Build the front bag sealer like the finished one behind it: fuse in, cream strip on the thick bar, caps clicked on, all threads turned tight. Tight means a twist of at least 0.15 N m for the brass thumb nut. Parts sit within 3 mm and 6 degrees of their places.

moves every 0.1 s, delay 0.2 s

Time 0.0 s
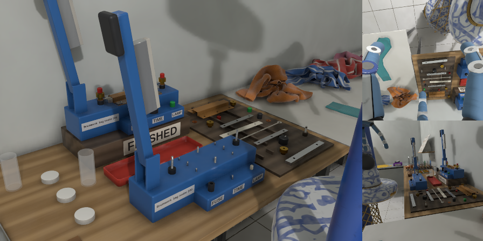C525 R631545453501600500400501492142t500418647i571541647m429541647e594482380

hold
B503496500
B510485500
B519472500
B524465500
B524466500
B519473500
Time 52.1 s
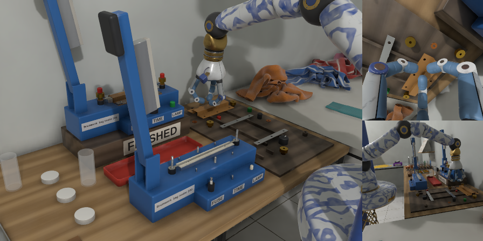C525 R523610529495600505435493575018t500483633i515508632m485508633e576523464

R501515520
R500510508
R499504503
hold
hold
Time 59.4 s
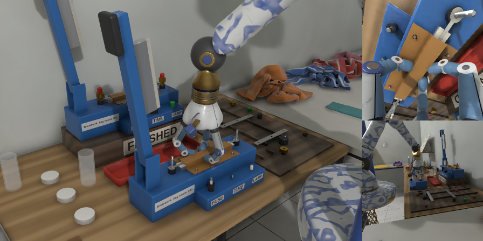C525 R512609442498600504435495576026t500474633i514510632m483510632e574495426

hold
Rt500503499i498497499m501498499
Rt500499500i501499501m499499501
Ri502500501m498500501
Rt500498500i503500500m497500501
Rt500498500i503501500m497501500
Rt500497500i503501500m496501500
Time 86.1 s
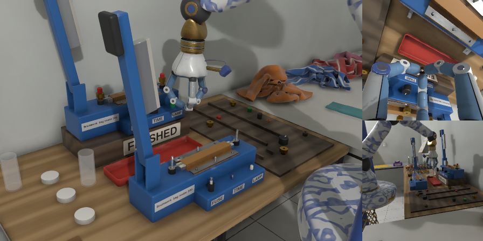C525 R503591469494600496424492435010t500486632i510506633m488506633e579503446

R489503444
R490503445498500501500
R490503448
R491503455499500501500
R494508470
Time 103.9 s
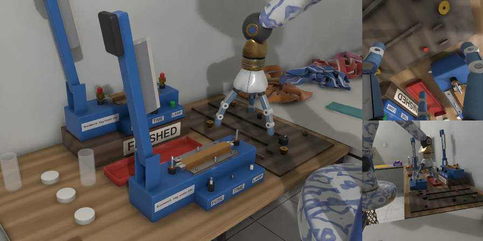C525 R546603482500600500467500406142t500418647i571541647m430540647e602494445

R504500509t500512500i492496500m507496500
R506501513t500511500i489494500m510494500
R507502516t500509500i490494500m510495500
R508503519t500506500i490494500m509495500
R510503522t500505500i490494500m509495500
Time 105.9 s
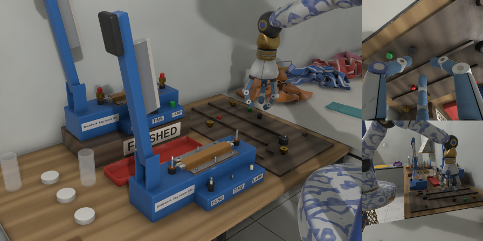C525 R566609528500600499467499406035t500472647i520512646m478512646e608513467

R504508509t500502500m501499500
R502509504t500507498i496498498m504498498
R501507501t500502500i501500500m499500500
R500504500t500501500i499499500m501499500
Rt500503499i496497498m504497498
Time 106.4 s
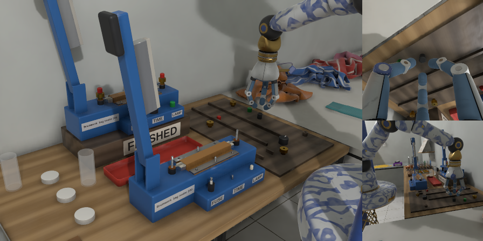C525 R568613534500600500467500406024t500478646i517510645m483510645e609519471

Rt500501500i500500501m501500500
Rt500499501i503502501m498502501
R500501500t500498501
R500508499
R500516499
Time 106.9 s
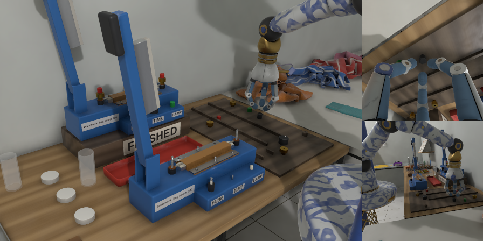C525 R568613534500600500467500406025t500478646i518510646m483510646e609519471

R500517500
R500513500m499500500
R501507499
R501502500
hold
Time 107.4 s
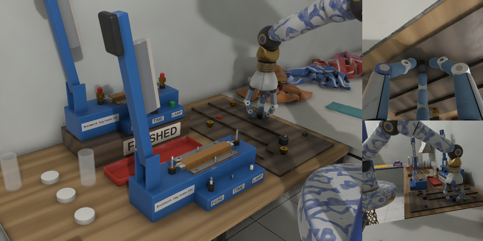C525 R568621534500600500467500406028t500478646i519511646m481511646e608522473

R500500500
Rt500502500i498499500m502499500
Rt500505500i496498500m504498500
hold
Rt500505500i496498500m504498500
Rt500505500i496498500m504498500
Rt500505500i496498500m504498500
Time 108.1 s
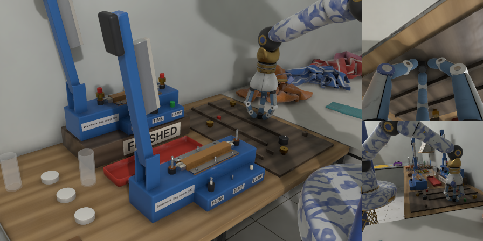C525 R568621534500600500467500406021t500482646i517510646m484509646e608522473

Rt500505500i496497500m504498500
Rt500501499i498499499m502499499
Rt500504498i494496497m506496497
Rt500507496i490494494m510494494
R500498499t500508496i489494494m511494494
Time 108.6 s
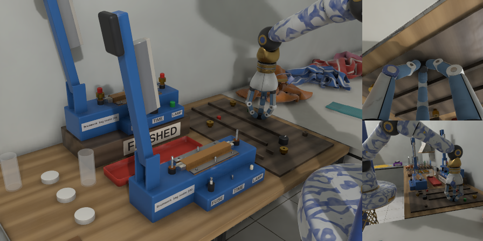C525 R568621534500600500467500406013t500487647i513508647m487508647e608522473

R498487496
R495475490
R487474473
R479479456
R476482448
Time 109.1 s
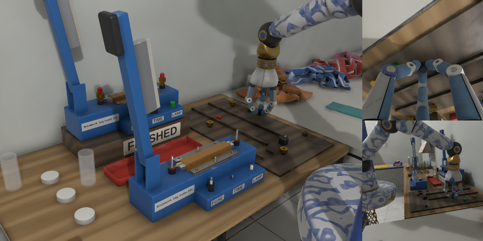C525 R567615532500600500466500406011t500487646i512507646m488507646e608518471

R476482447
R475482446
R474482446
R475482446
R474482446
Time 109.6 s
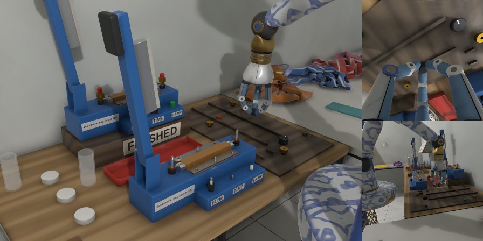C525 R555605504500600501467501406011t500487646i512507646m488507646e605501455

R474482447
R475482447
R474481446
R474481446
R474482446
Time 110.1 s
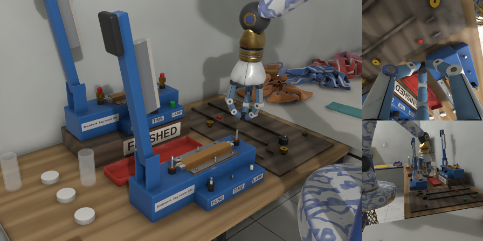C525 R542595474500600501467501406011t500487646i512507646m488507646e601491437

R474482446
R474483446
R474486445
R474498446
R477514451
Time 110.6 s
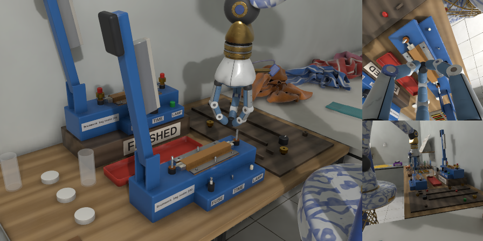C525 R528585444500600501467501406011t500487646i512507646m488507646e598486423

R484531467
R491542482
R497538493
R500525498
R501512499
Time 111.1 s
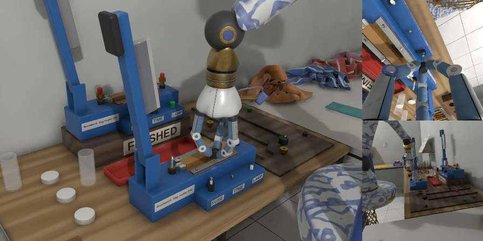C525 R518596422500600500467500406011t500487646i512507646m488507646e586490426

R500504500
hold
hold
hold
R500502501501500499500
R499504501502500499500
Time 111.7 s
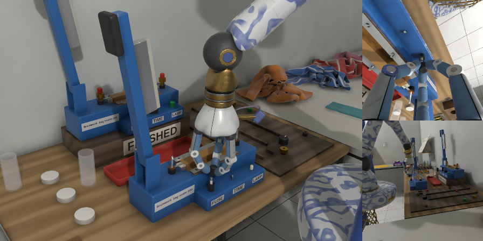C525 R518603422500600500467500406011t500487646i512507646m488507646e583492429

R499505501503499499500
R499505501503499499500
R499505501502500499500
R500505500
R501505500
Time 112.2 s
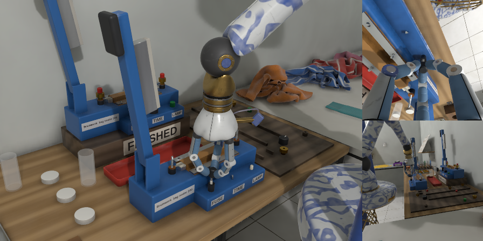C525 R518605422501600504468504405011t500487646i512507646m488507646e580493429

R501505500
R501506500i491494494
R501506499
R500505499
hold
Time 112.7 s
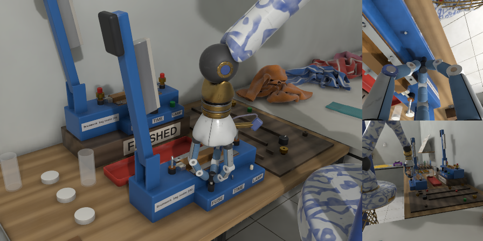C525 R518608423502600504467505406011t500487646i512507646m488507646e578494429

hold
R501500500
hold
Rt500506497i493496497m508496496
Rt500502499i497498499m503498499
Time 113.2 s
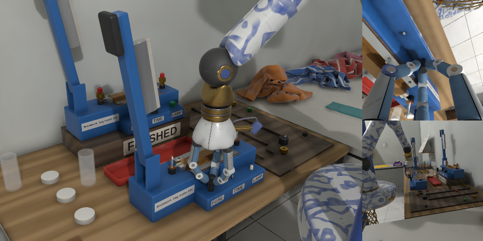C525 R518610422502600504467505406011t500487646i512507645m488507646e578494430

Rt500499500i501500500m499500500
Rt500499500i501500500m499501500
Rt500498500i502501500m499501500
Rt500498500m498501500
Rt500497500i502501500m498501500
Rt500498500i501500500
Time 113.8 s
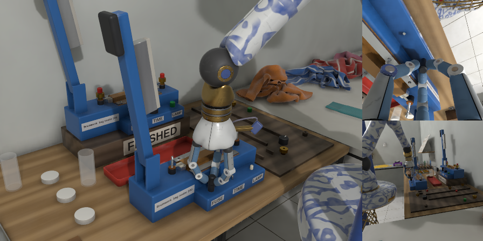C525 R518610422502600504467505406015t500485646i514508646m486508647e578494430

Rt500498500i501501500m499501500
Rm499501500
Rt500499500i501501500
R500499500t500499500
R500498500
R500493500
R499488500498500501500i501500501
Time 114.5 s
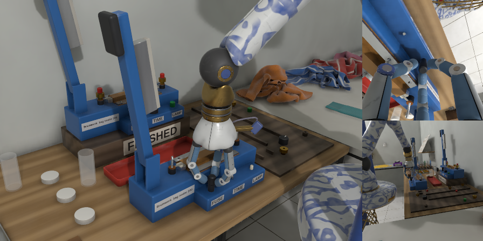C525 R518610422502600504467505406021t500481646i516509646m484509647e578494430

R499488499497500502500
R500493500497500501500
R500497500
hold
hold
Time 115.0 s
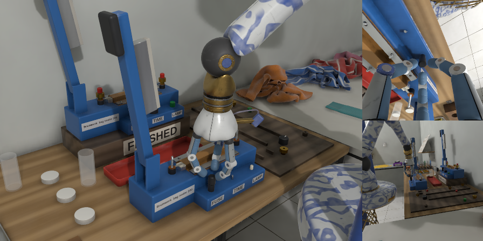C525 R518605422500600501467501406022t500481646i517509647m483509647e581493429

Rt500502500i497499500m502499500
Rt500505500i495497500m504498500
Ri495497500m504498500
Rt500505500i495497499m505498500
Rt500505500i494497499m505497500
Rt500505500m505497500
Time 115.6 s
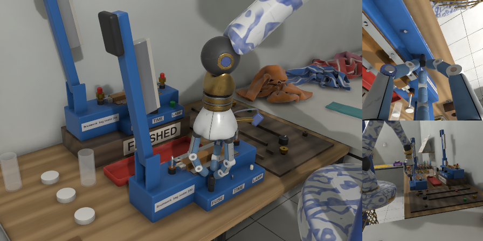C525 R518605422500600501467501406014t500485646i513507647m487508647e581493430

Rt500505500i496498500m505497500
Rt500505500i496498500m505497500
Rt500505500i496498500m505497499
R501504500t500502499i497499499m503498498
R501508500t500505498i494497497m507496497
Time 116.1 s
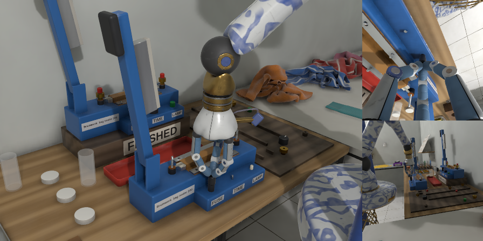C525 R518605422500600501467501406000t500492647i507504647m493504648e581493430

R500508500m507496496
R500509500t500507497i491495495m510494495
R501511500499500500500
R501511501
hold
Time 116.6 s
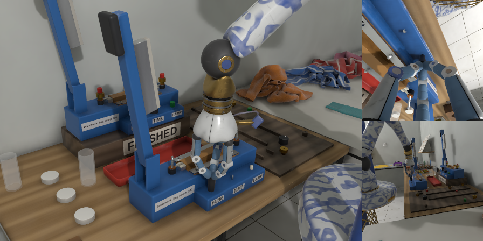C525 R517606422500600501467500406000t500493647i507504647m493504647e580493430

hold
R501502500t500505497i492496496m508495495
R501493501t500496499i501501498m499500498
R501480501t500484500i512507500m488507499
R503470502500501500500t500480500i517510500m483510500
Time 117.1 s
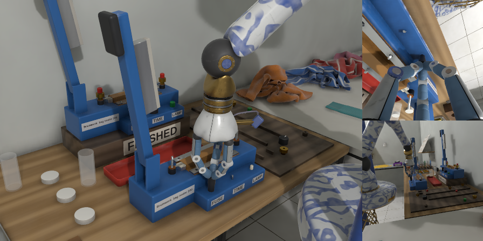C525 R518606422500600500467500406000t500493647i507504647m493504647e581493430

R510467512501507499500t500485500
R520469524501513499500
R530484533502518499500
R535500539502522498500
R537507542502526498500
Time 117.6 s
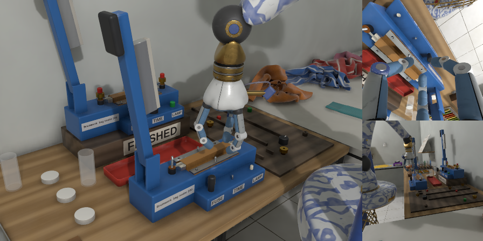C525 R524591430500600501454501411037t500473646i523513646m477513647e592487423

R538508542503528498500
R539508541504529498500
R539509542505530498500
R538509542505530498500
R537509542505530498500
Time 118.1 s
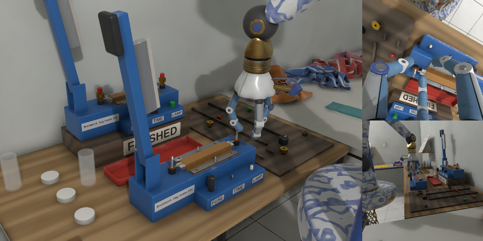C525 R545594453505600505416506446039t500473646i524514646m476514647e600484419

R538509541505529499500
R537508541506527499500
R538509542506526499500
R536511541505523500500
R530520534504518500500
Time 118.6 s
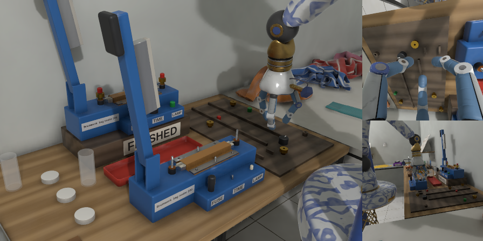C525 R565599477510599510401510499039t500473646i524514646m476514647e603485425

R522528524504513500500
R511528513503507500500
R503522504
R500512501
hold
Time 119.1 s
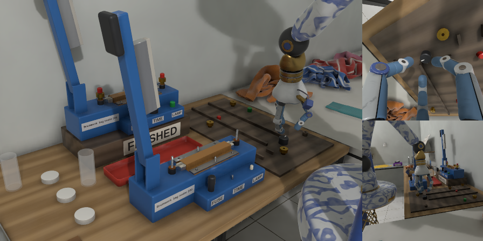C525 R578611491512599512404509525039t500473646i524514646m476514647e603490437

hold
R499508500
R498517501500499500500
R498518501
R500514501
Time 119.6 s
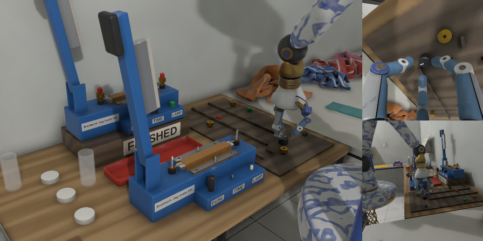C525 R577616491512598513403509524039t500473646i524514646m476514647e601492440

R500508500
hold
hold
hold
Rt500505500i497498500m505497500
hold
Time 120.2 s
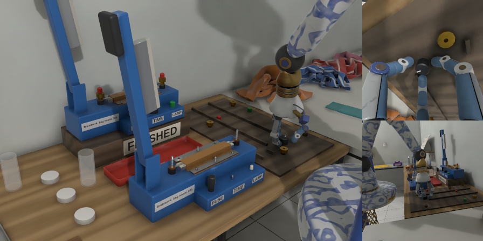C525 R577621491512599513403509524038t500473646i523514646m476514647e599495444

Rt500505500i496498500m505497500
Rt500505500i496498500m505497500
Rt500505500i496498500m505497500
Rt500505500i496498500m505497500
Rt500502499i498498499m504498498
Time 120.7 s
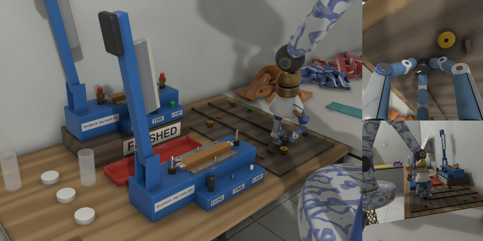C525 R577621491512598513403509524026t500479647i519511646m482510647e599495444

Rt500505497i494496496m508495495
Rt500508495i489494494m512493493
Rt500509496
R500492499m510494495
R499478498500499500500t500508497
R491471488501494500500
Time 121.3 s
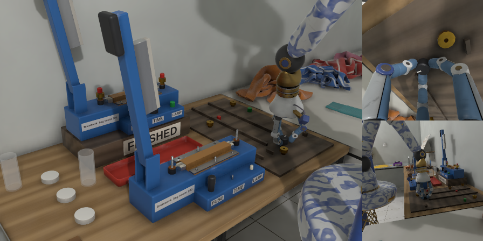C525 R577621491512598513403509524023t500481646i518510646m484509646e599495444

R478472473501485501500
R469478461502477501500
R464483455503470501500
R463486453503465501500
R463487453503462502500
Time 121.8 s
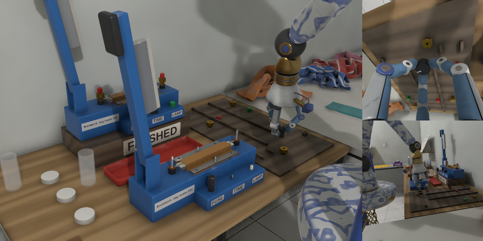C525 R569608481508598517400507503023t500481646i518510646m484510646e602487429

R464487454504462501500
R463487453505461500500
R462488453504462500500
R461488453504464500500
R465498458504469500500
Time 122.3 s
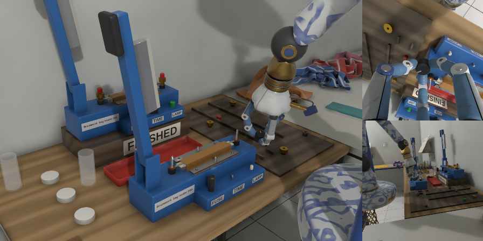C525 R549600454492596526422510438023t500481646i518510646m484510646e603482409

R472516465503475499500
R480527476502483500500
R490527489500492501500
R498519496499497500500
hold
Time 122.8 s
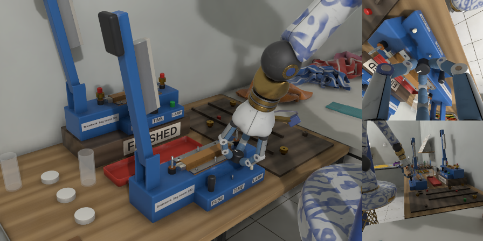C525 R532604434480594526463517409023t500481646i518510646m484509646e598483412

R500501500
Rm509493495
hold
R500501500
R500503500500501501500
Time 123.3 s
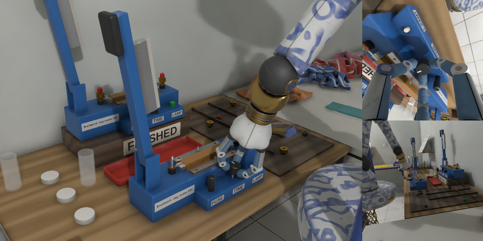C525 R531609433479595525466516408023t500481646i518510646m484509646e594485416

R500505500500502500500
R501506500500502500500
R500506500
R500505500
R501505500
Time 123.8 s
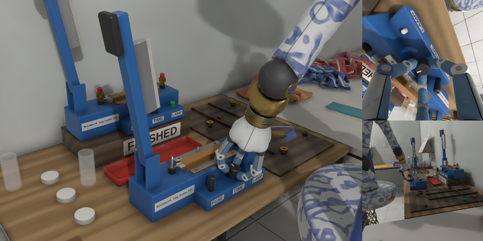C525 R531611433479595525463516408023t500481646i518511646m484509646e592486417

R501504500
Ri491494496
R500501500
hold
hold
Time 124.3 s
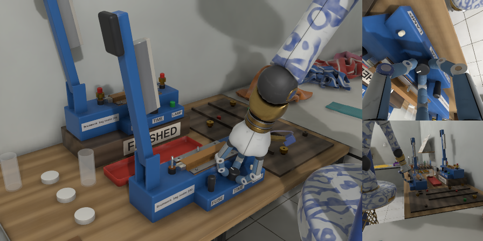C525 R531613433479594525463516408023t500480646i517511646m483509646e590486418

Rt500506498i494496498m507496497
Rt500501499i499499499m502499499
Rt500499500i501500500m499500500
Rt500499500i501501500m499501500
Rt500498500i501501500m498501500
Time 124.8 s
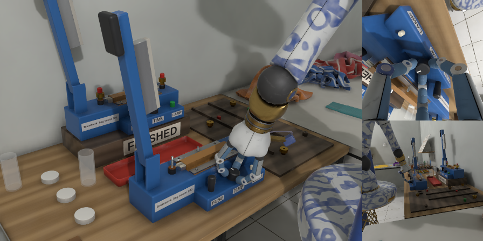C525 R531613433479594525463516408024t500480646i518511646m483509647e590487419

Ri502501500
hold
R500499500t500499500i501500500m498501500
hold
Rt500499500m499501500
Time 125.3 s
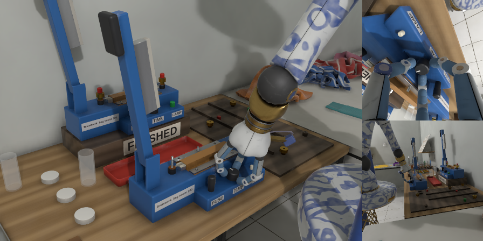C525 R531613433479594525463516408029t500477646i520512646m481510647e590487419

R500498501499500499500
R499493502495500495500m500501500
R498489503491499492500
R497491503487498490500
R497495502486498490500
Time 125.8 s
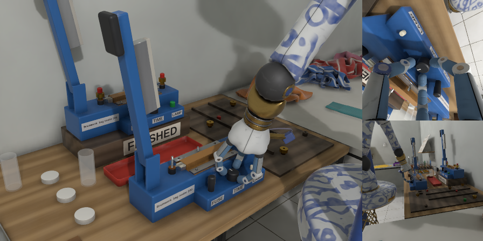C525 R531612433482596522464515408031t500476646i521512646m479512647e591486420

R498498501491499494500
hold
hold
hold
Rt500504500i497499500m504498500
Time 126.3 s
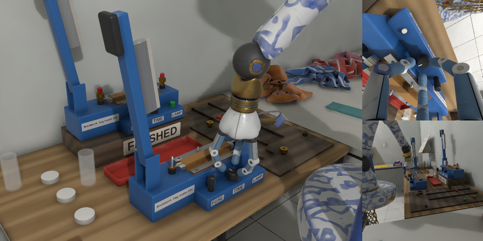C525 R531609433495600505467503406032t500476646i521512646m479512647e592490431

Rt500505500i496498500m505497500
Rt500505500
Rt500505500i496498500m505497499
Rt500505500i497498500m505497499
Rt500505500i496498500m504497500
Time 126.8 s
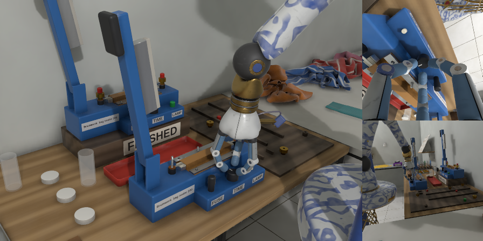C525 R531609433495600506467504406022t500481646i517510646m484510647e592490431

Rt500505500i496498500m504498500
Rt500505500i496498500m504498500
Rt500505500i496498500m504498500
Rt500505500i496498500m504498500
Rt500505500i496497500m504497500
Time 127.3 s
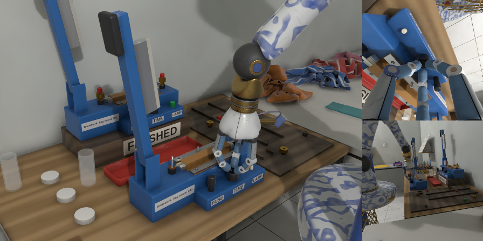C525 R531609433495600506467504406008t500489647i512507646m490506646e592490431

Rt500504500i496497500m504497500
R500501500t500503500i496497500m504497500
R500505500i495497500
R500508499t500505498i496497498m505497497
R501510500t500508496i492496496m509495495
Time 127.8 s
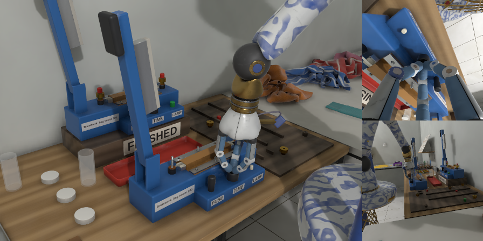C525 R531610433495600506467504406000t500493648i508504647m493504648e591490431

R501511500t500512494i489494493m513492492
R501512500i488493493m514492492
R501513500499500499500
hold
hold
R501504499t500510495i490494494m512492493
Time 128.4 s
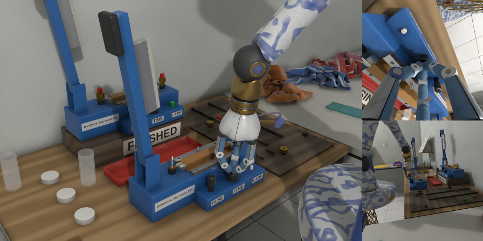C525 R531610433495600506467504406000t500494647i506504647m494504647e591490431

R501494500t500503497i496498496m505496496
R501481500t500491499i506503499m494503499
R501470502t500485499i512506500m488507499
R503463512t500487500i511506501m488507500
R506461525500500501500
